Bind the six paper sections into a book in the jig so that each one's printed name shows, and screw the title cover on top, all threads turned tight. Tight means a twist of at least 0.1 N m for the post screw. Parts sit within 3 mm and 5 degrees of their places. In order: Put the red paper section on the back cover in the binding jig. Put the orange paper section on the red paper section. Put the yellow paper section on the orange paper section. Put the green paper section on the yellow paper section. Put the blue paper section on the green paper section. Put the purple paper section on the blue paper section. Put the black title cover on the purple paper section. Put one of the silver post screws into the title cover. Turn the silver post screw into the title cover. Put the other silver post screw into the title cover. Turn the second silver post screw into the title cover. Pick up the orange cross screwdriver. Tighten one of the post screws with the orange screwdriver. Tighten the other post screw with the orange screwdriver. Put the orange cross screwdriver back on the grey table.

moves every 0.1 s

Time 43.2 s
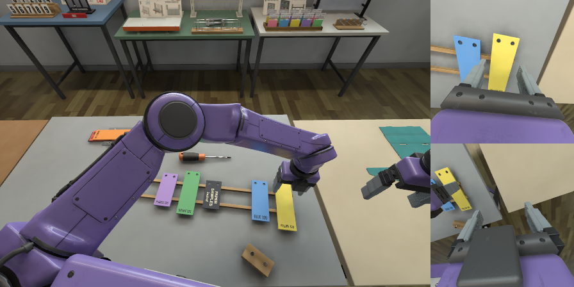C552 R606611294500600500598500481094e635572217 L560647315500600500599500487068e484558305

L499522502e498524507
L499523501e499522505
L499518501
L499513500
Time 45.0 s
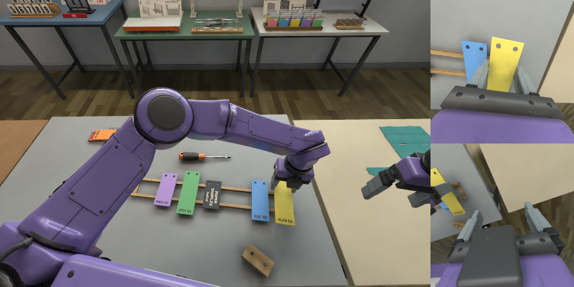C552 R605611294500600500598500481094e635572217 L555645318500600500599500483054e478559309

L447496523500513500500
L436499527500516501500
L427499531500519501500
L421500533499521501500
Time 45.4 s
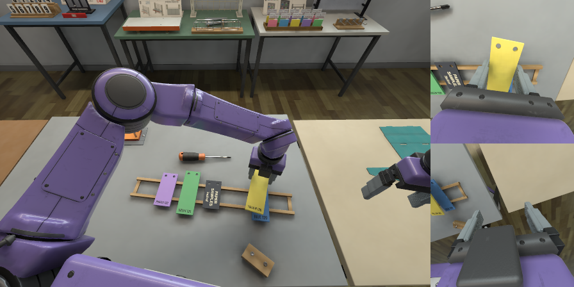C552 R606611294500600500598500481094e635572217 L536644326500600500594500467054e460554314

L418499534499522500500
L416500534499521501500e432490501
L416500535500521501500e434490495
L416500535500521501500e437493491
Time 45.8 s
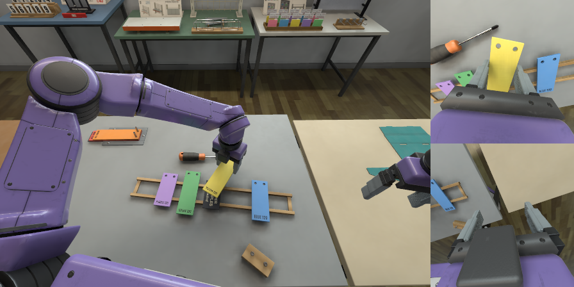C552 R606611294500600500598500481094e635572217 L509644337500600500584500445054e438550316

L416500535500522501500e439497488
L416500535500522500500e442500485
L416500535500522500500
L416500536500522501500
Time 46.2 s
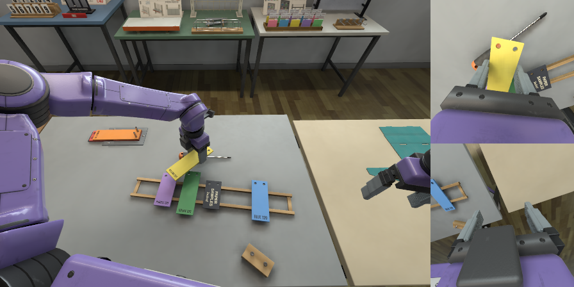C552 R606611294500600500598500481094e635572217 L482644349501600500567499426054e417550311

L416500536500522501500
L416500536500521501500
L416500536500521501500
L416500536500521501500
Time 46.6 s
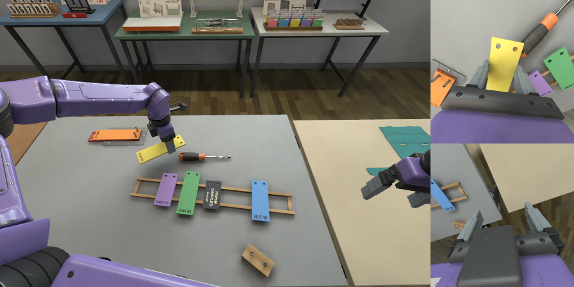C552 R606611294500600500598500481094e635572217 L458644359501600500550499413054e403552305

L416500536500522501500
L416500535500522501500
L419500534500521501500
L424500532500519501500
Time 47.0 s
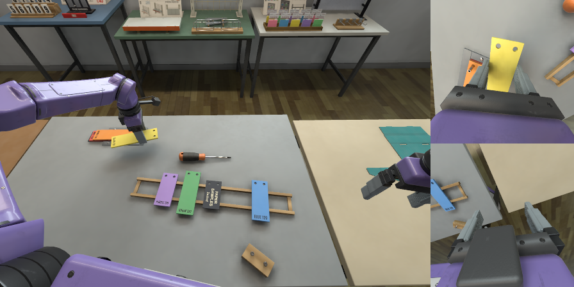C552 R606611294500600500598500481094e635572217 L427644372500600499524499403054e397556301

L433500529500517501500
L443501525501515501500
L457503519501511500500
L469504514501508500500
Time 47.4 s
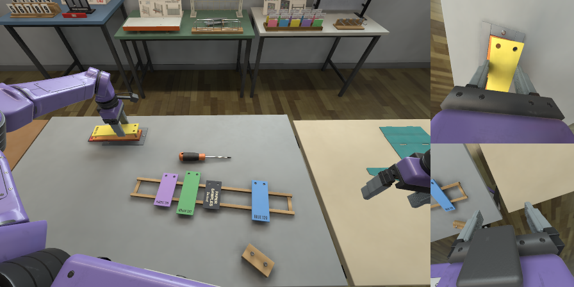C552 R606611294500600500598500481094e635572217 L407644381500600500506500400054e397561303

L481504508500505500500
L490503505
L496502502
hold
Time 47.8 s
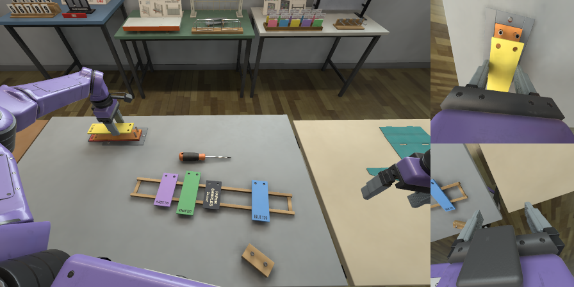C552 R606611294500600500598500481094e635572217 L402646383500600500501500400054e398563304

hold
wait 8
L502500500
L505500499
L510501499
